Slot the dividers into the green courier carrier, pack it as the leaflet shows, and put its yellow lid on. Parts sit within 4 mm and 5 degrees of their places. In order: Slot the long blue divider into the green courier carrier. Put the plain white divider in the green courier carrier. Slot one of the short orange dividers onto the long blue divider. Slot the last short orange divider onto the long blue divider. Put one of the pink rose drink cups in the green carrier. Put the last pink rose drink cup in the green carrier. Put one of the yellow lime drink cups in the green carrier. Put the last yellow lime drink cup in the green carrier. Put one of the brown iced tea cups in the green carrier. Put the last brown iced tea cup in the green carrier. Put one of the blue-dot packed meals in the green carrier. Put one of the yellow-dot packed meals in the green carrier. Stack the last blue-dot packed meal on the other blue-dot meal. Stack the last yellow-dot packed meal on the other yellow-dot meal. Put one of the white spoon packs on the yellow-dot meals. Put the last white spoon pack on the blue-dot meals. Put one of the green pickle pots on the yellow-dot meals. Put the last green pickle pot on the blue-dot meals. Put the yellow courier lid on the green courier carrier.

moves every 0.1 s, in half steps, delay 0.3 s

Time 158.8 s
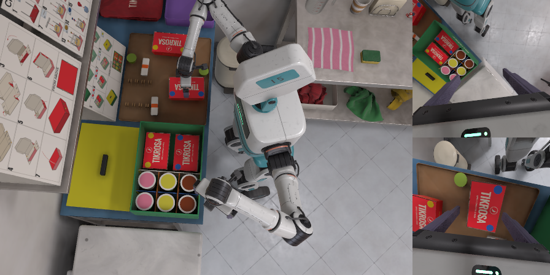C572 R492934456500599514500514401127e515849516 L519838297500600500579500439128e582805273

R500532500500500500483
R500518500
R498508499
hold
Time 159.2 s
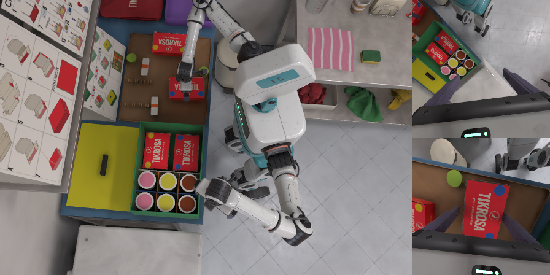C572 R492947456500599514500514401127e510851513 L519838297500600500579500439128e582805273

hold
hold
hold
R500500500500500500494
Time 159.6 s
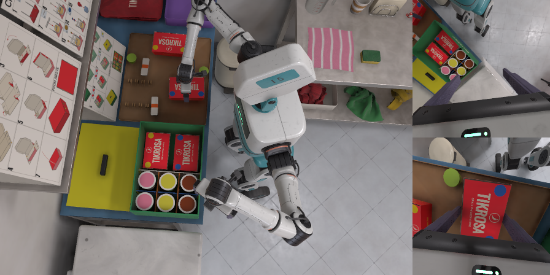C572 R492948456500599514500514401114e510852513 L519838297500600500579500439128e582805273

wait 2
R500472500
R501440498
R500414489
R501400479
R500404470500500500500
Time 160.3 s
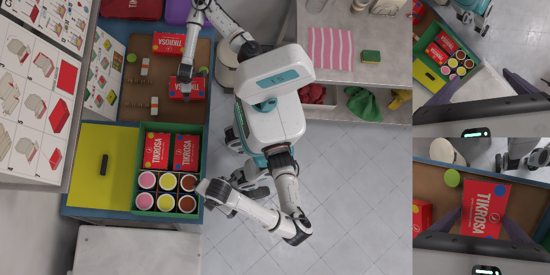C572 R492946456500599514500514401114e511851513 L519838297500600500579500439128e582805273

R500420464500502500500e480460478
R501438462500512500500e473462469
R501452462500526500500
R500462458500534500500
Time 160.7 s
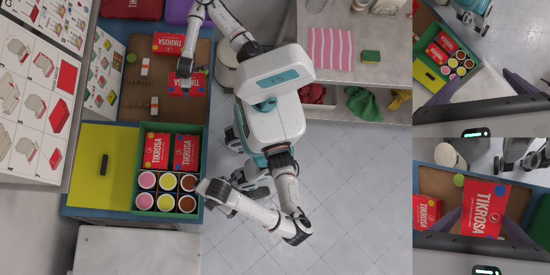C572 R492926452500599514500514401114e512845513 L519838297500600500579500439128e582805273

R501466456500536500500
R500466451500536500500
R501470449498536499500
R502472446498536499500
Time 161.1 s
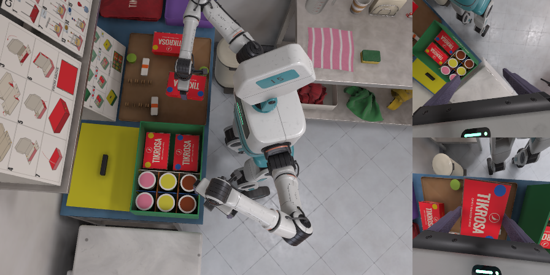C572 R492915443502599514483514402114e506838507 L519838297500600500579500439128e582805273

R502476441500536500500
R502478435499536502500e471472443
R501480432499536502500e475472444
R501482432500536500500e477478445
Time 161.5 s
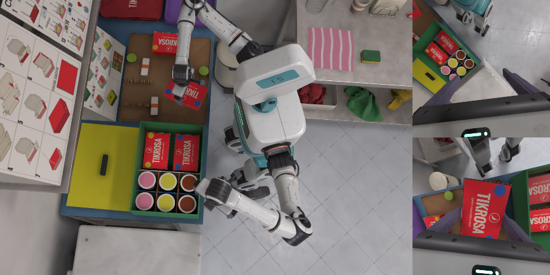C572 R492909432507599513457514411114e499833497 L519838297500600500579500439128e582805273

R501484432498536499500e480482444
R501484432497538501500e483482445
R501482430499538502500e486482444
R502482422500536500500e487482436
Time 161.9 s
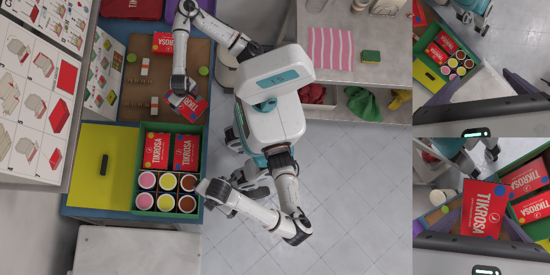C572 R492905418509599511434515426114e493828484 L519838297500600500579500439128e582805273

R500482415498534499500e488484426
R500484415498534499500e491486429
R503488420499536502500e496488435
R502494429499538502500e499490442
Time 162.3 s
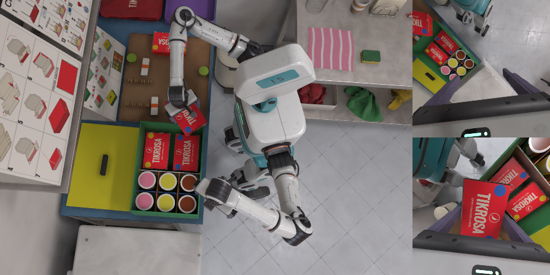C572 R493901402512599508416514448114e489824471 L519838297500600500579500439128e582805273

R501496437497536501500e500492451
R500500447498536499500e501496460
R500506453500536500500
R500514460500532500500
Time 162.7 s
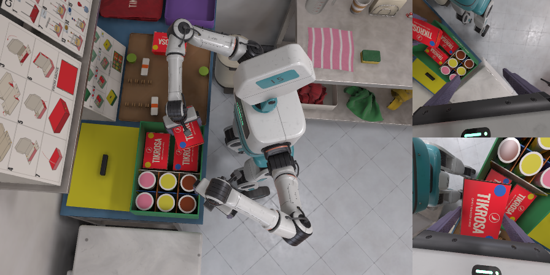C572 R493899384513599505405514474114e488821456 L519838297500600500579500439128e582805273

R499518468499526502500
R499522478497514501500
R500524487498504499500
R501516496
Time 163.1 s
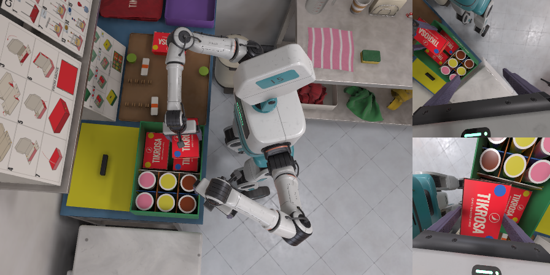C572 R493901374514599501401514500114e488821447 L519838297500600500579500439128e582805273

hold
R500498500
hold
R500500500
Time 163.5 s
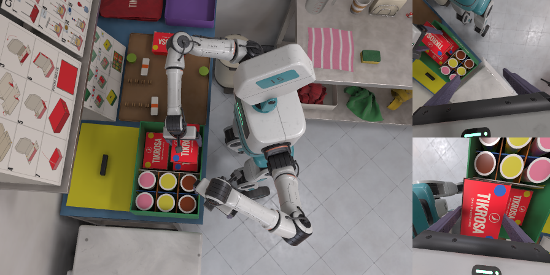C572 R493906370514599499401514506114e487823445 L519838297500600500579500439128e582805273

R500516500
R500534500499500502500
R500554500
R500564500
R500570500
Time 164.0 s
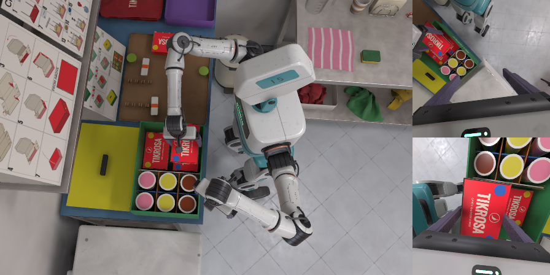C572 R493907370514599499401514506114e487824444 L519838297500600500579500439128e582805273

R500568500e493528485
R500556500
R500542500
R500532500
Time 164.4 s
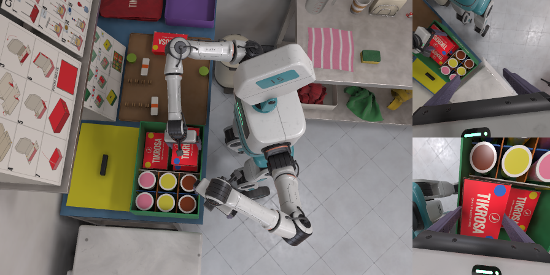C572 R493921370514599499401514506114e485831443 L519838297500600500579500439128e582805273

R500524500500500500510
R500514500500500500504
R500506500
hold
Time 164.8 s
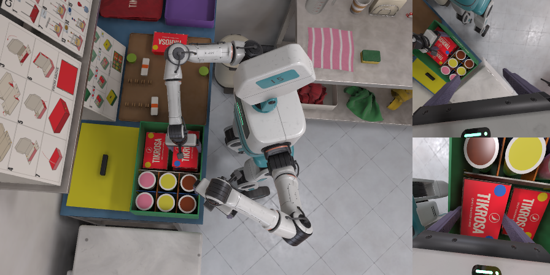C572 R493932370513599499401514506114e484836440 L519838297500600500579500439128e582805273

hold
hold
hold
hold
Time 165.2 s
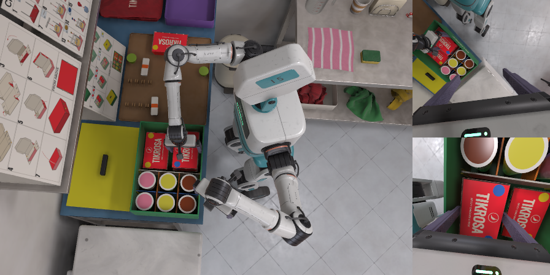C572 R492934370513599499401513506123e484837440 L519838297500600500579500439128e582805273

hold
hold
R496476501
R491448501
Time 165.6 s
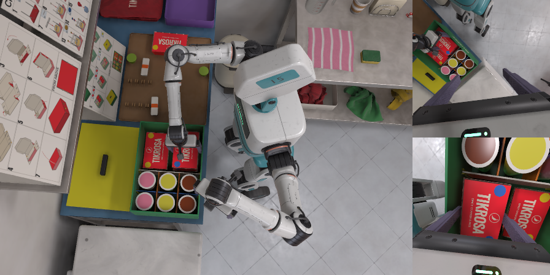C572 R493934370513599499401513506118e484837440 L519838297500600500579500439128e582805273

R490432503
R494428506
R491434525501494503500
R490446545502484505503
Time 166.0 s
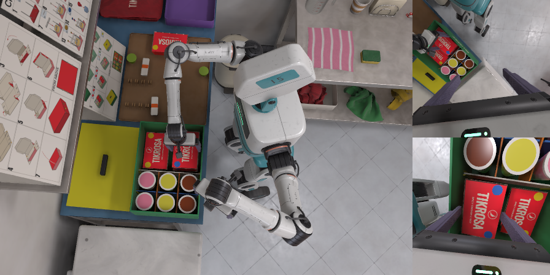C572 R492927370513599499401513506118e484834441 L519838297500600500579500439128e582805273

R488462570502474507500
R485476590503468510504e511474578
R484490605503468510500e513484588
R482500610504470508500e516494597
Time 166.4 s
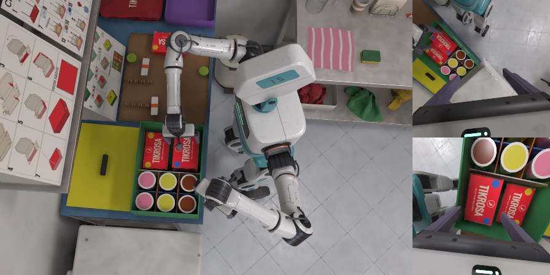C572 R490913377510599500401510498120e486827448 L519838297500600500579500439128e582805273

R482508610502472507500e522502599
R484514611502472507503
R484514611503472510500
R482514610505470510500
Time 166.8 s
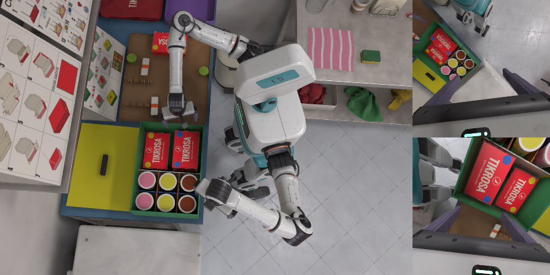C572 R486912400503600503403504474122e489823468 L519838297500600500579500439128e582805273

R482514610505468510500
R480514610503468510503e565528597
R481514608503468510500
R483514608503468510500
